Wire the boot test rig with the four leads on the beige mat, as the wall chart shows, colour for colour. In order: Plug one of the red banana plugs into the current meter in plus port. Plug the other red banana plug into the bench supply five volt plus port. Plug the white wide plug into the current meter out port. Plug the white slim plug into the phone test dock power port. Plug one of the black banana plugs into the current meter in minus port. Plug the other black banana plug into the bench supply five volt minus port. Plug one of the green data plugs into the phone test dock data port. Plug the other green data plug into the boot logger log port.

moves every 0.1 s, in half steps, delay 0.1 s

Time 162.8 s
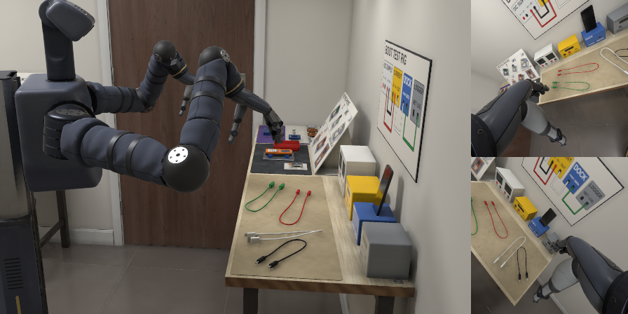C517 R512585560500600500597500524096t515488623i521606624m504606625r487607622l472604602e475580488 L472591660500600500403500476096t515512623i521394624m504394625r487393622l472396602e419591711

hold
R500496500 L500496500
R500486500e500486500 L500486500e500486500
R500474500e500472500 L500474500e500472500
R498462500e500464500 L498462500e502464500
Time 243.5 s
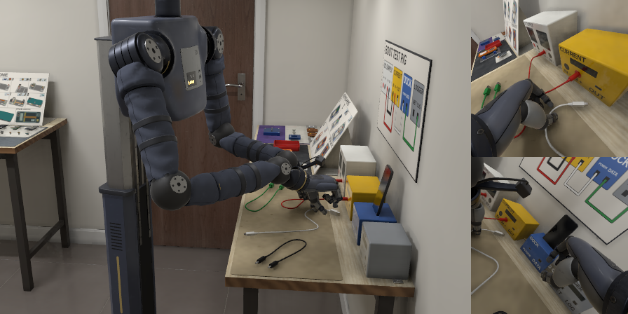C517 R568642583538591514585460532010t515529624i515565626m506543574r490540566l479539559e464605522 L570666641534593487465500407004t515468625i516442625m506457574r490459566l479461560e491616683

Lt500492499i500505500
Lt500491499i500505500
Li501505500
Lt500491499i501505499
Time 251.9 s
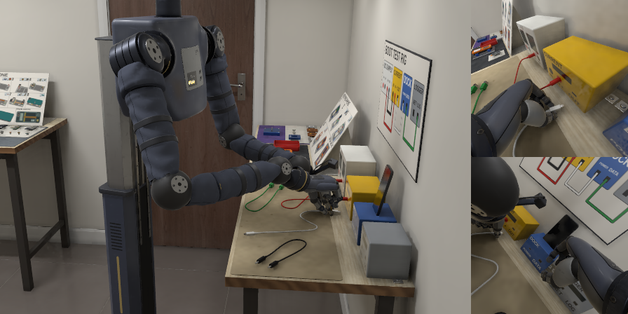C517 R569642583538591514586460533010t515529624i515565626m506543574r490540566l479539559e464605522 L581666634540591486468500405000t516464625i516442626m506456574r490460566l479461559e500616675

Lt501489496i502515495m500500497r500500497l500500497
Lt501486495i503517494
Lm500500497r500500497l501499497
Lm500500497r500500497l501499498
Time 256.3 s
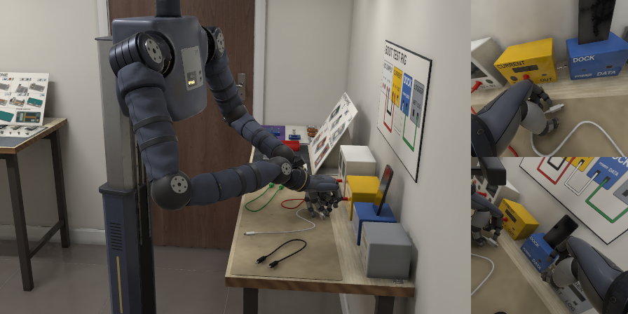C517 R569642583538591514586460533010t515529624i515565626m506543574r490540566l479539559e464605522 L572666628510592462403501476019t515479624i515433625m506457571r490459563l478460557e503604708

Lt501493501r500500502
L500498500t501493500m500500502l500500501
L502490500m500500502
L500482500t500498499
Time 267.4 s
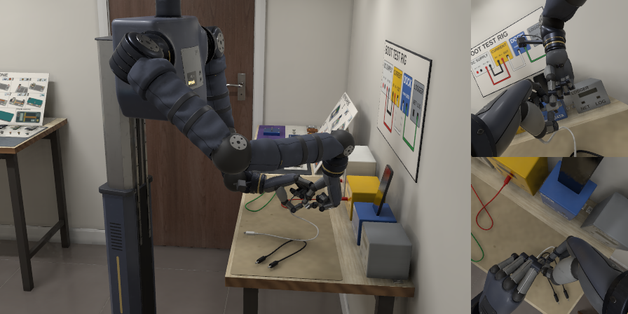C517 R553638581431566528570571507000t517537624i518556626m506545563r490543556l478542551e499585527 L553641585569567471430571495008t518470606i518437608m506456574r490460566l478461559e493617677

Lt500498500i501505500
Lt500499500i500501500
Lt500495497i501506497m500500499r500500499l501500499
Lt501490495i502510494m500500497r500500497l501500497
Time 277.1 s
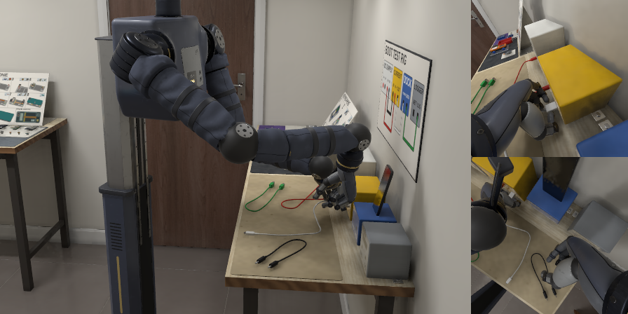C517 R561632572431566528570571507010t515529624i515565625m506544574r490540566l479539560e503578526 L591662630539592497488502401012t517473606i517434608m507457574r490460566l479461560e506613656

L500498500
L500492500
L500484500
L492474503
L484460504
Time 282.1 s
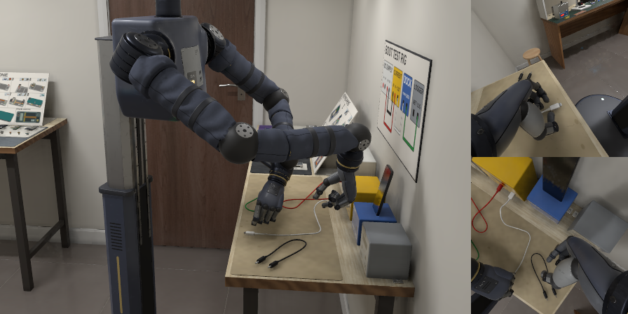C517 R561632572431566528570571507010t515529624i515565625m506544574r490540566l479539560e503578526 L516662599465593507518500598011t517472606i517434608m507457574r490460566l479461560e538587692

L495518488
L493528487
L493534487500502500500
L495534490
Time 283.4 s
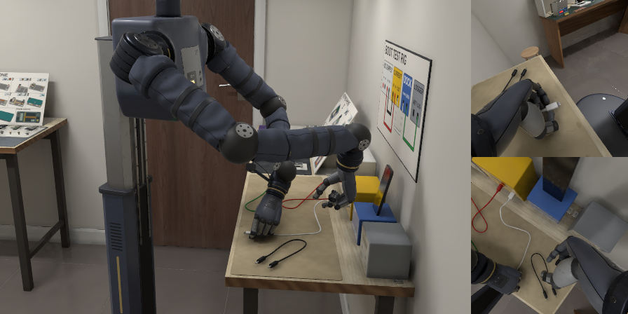C517 R561632572431566528570571507010t515529624i515565625m506544574r490540566l479539560e503578526 L514671596465593507519500598007t518470606i518437607m507457574r490460566l479461560e535592687

hold
Lt499498500i500505500
Lt499497500i500505500
Li500502500
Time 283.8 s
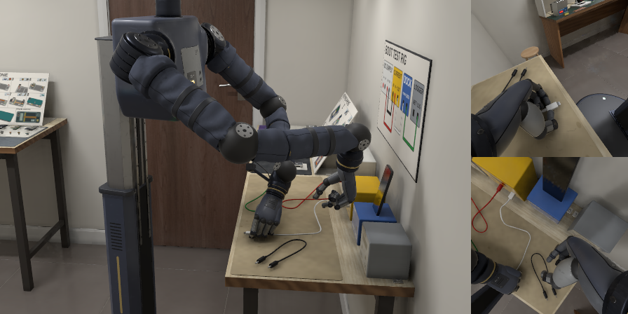C517 R561632572431566528570571507010t515529624i515565625m506544574r490540566l479539560e503578526 L514671596465593507519500598003t518468606i518442608m507457574r490460566l479461560e535592687

Lt500499499i500502499
Lt500494497i501506496m500500498r500500497l500500498
Lt501490495i502510494m500500497l501500497
Lt501489495i502511494m500500497r500500497
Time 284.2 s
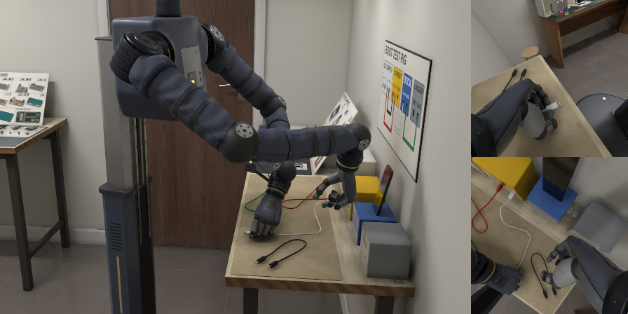C517 R561632572431566528570571507010t515529624i515565625m506544574r490540566l479539560e503578526 L514671595465593507519500598002t518467606i518442607m507457573r490460565l479461559e535592687

Lt501488495i502512494m500500497r500500497l501499497
Lm500500497r500500497
Lt501488494m500500497r500500497l500500498
Lm500500497r500500497l500500498
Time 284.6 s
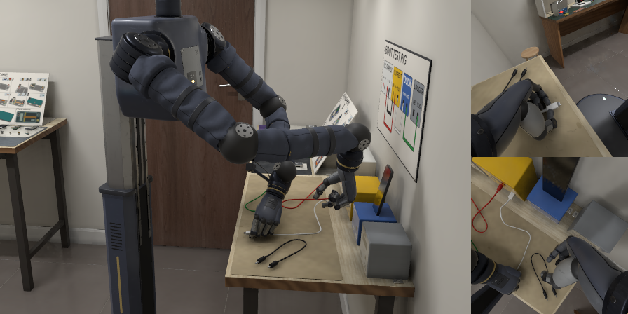C517 R561632572431566528570571507010t515529624i515565625m506544574r490540566l479539560e503578526 L514671595465593507519500598001t518466606i518442608m507457569r490460561l479460555e535592687

hold
Lm500500497r500499497l500499498
L500498500
L500490502
L500476502500498500500t501490495i502511494m500499498r500499498l500499498
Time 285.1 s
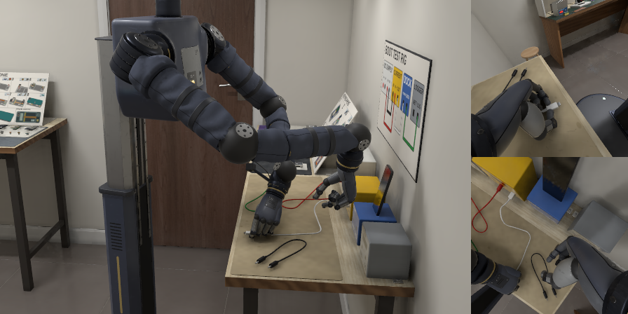C517 R561632572431566528570571507010t515529624i515565625m506544574r490540566l479539560e503578526 L514671595465593507519500598001t518466606i518442608m507457565r490459557l479459553e535592687

L502462504500494500500t501494497i502507496
L505446506500488500500t500495498i501506497m500499498
L507434511500482500500m500499499r499498499
L512428515500476500500
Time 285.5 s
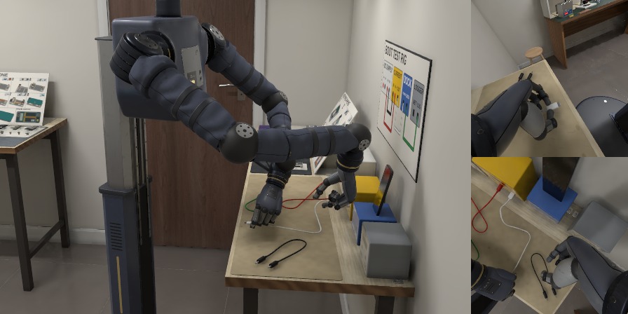C517 R561632572431566528570571507010t515529624i515565625m506544574r490540566l479539560e503578526 L515661596465593504512500599002t518466606i519443608m507456563r490458556l478458551e537589691

L514430519500472500500t501494497i502507496e503466550
L516444522500464500500t501493496i502509495
L521460528500454500500t501491495i502510494
L524480536500444502500t501490495i501511493
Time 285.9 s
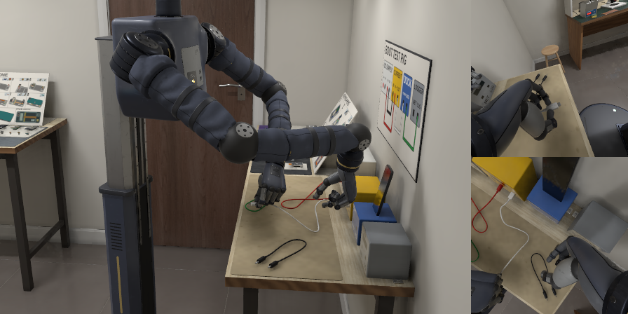C517 R561632572431566528570571507010t515529624i515565625m506544574r490540566l479539560e503578526 L519648601465594496488500599002t518466606i519443608m507455563r490457555l478458551e537583702

L528494539500438500500t501489494
L530500541500434500500t501488494i503512492
L530500541500434500500
L530500541500434500500
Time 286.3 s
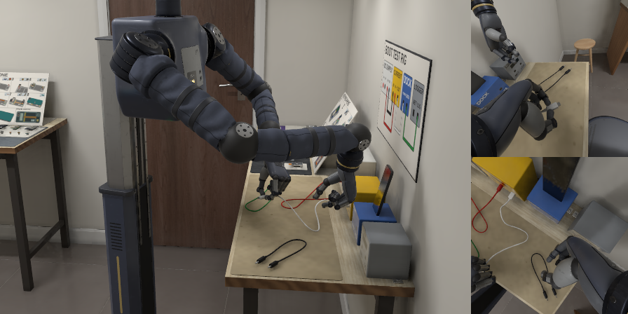C517 R561632572431566528570571507010t515529624i515565625m506544574r490540566l479539560e503578526 L525646608470593480445500584002t518466606i518443608m507455563r490457555l478458551e525584716

L528502541500434500500
L528502541500434500500
L528502539502434500500
L528502539502432500500e440530502
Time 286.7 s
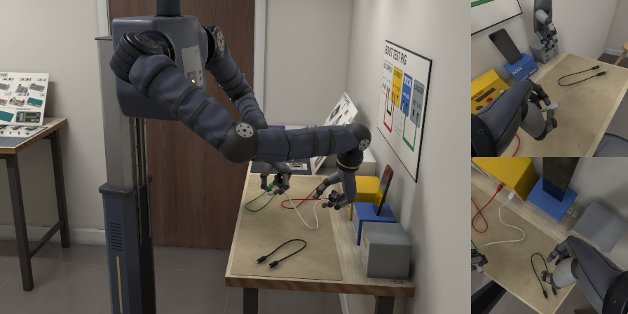C517 R561632572431566528570571507010t515529624i515565625m506544574r490540566l479539560e503578526 L532646617482593469413500549002t518466606i518443608m507455563r490457555l478458551e509589723

L528502539500434500500
L526500534500440498500
R500500500 L519502528502450500500
L512502519502466500500
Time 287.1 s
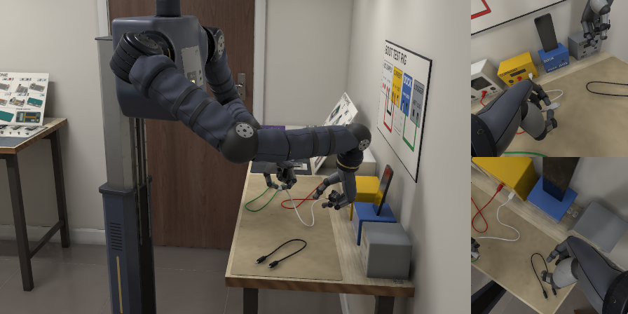C517 R561632572431566528570571507010t515529624i515565625m506544574r490540566l479539560e503578526 L538646625498593464400500505002t518466606i518443608m507455563r490457555l478458551e497594723

L507502509502482500500
Lt501490495i502511493
Lt501494497i502507496
Lt500496498i501506497
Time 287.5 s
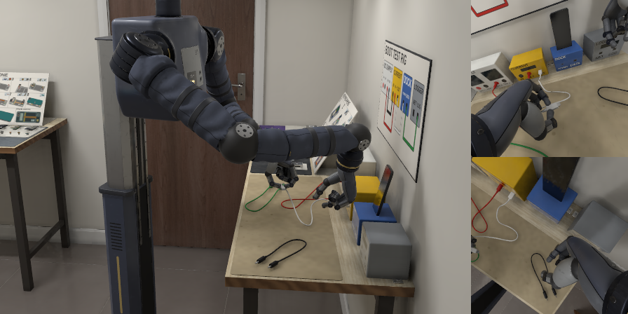C517 R561632572431566528570571507010t515529624i515565625m506544574r490540566l479539560e503578526 L540646627503593465400500493002t518466606i518443608m507455563r490457555l478458551e493598721

hold
Li501506496
B500500495
B500500483
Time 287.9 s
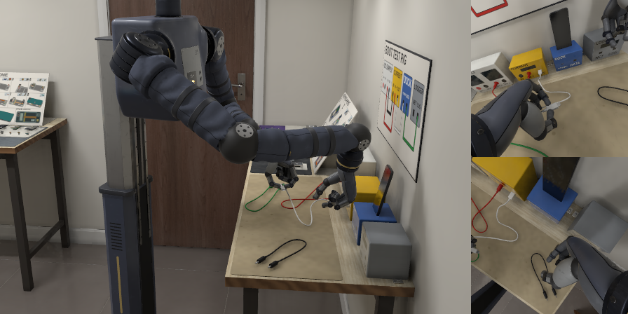C517 R561632572431566528570571507010t515529624i515565625m506544574r490540566l479539560e503578526 L540646627503594465400500494002t518466606i519443608m507455563r490457555l478458551e493598721

B500500466
R500500496 B500500451
R497500494 L500500496 B500500440
B500500433
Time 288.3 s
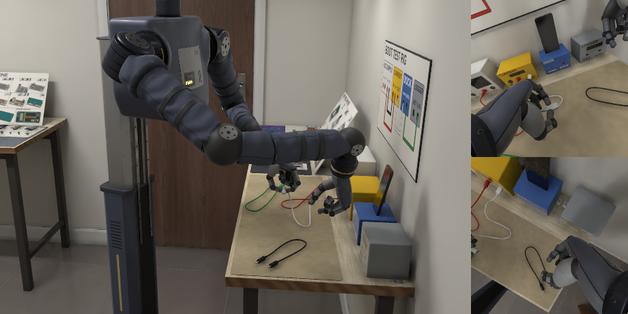C517 R555632560434566536571571499010t515529624i515565625m506544574r490540566l479539560e494578521 L540646616499593465400500505002t518466606i519443608m507455563r490457555l478458551e502598716

R498500498 L498500498 B500500429
B500500431
B500500437
B500500447
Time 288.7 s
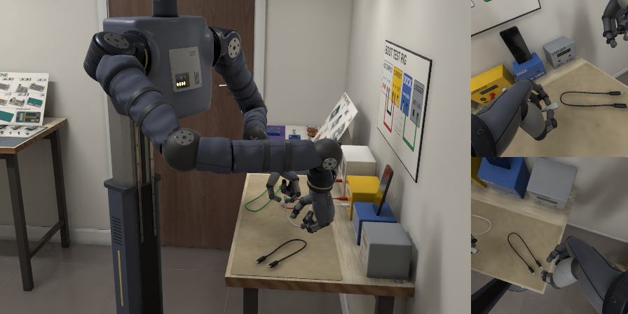C517 R540632538443566548569571485010t515529624i515565625m506544574r490540566l479539560e473578513 L537646596492594466403500525002t518466606i519443608m507455563r490457555l478458551e520598702

B500500459
R502500502 B500500475
R502500504 L502500504
R505498506500498500500
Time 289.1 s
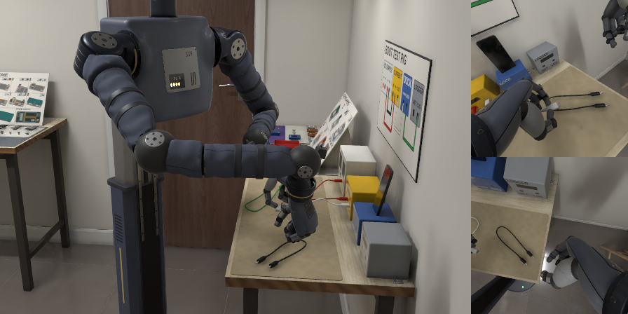C517 R530632528448566554567571478010t515529624i515565625m506544574r490540566l479539560e459578510 L533646586488594467406500535002t518466606i519443608m507455563r490457555l478458551e530598691

R502498504
hold
hold
L506500503500488500500
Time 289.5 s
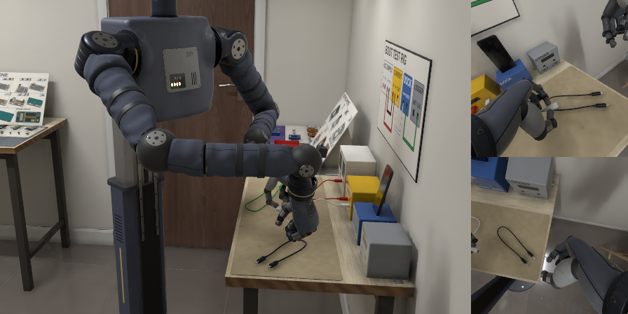C517 R531632529448566554567571479010t515529624i515565625m506544574r490540566l479539560e459578510 L534646587488594467406500535002t518466606i519443608m507455563r490457555l478458551e530598692

L519502510500474502500t501495498
L532506517500458502500
L540508520500446502500
L544508522502436502500e459536470
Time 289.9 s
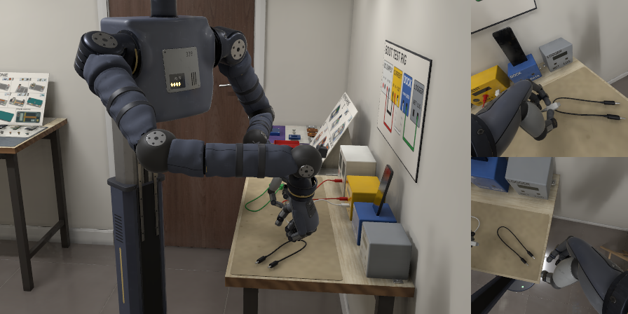C517 R531632529448566554567571479010t515529624i515565625m506544574r490540566l479539560e459578510 L539647589495593465401499513002t518466606i519443608m507455563r490457555l478458551e526600691

L549508523502432502500t501493497i501507496
L551508523500432502500t501492496i501508495
L549510523500432504500t501491496i501510495
L549510523500430504500t502490495i502511494e470534443
